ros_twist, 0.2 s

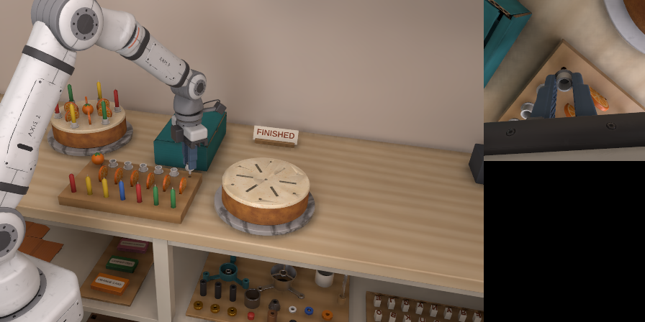R 581 -136 72, 0 0 -100, -56 -83 0, 18. Base. Camera -398 -674 752, 80 32 -52, 39 -92 4

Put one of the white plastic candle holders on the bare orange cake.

twist: {linear: {x: 0.022, y: -0.095, z: 0.128}, angular: {x: 0.00, y: 0.00, z: 0.00}}
gripper: {position: 0.000}
cmd_vel: {linear: {x: 0.000, y: 0.000}, angular: {z: 0.00}}
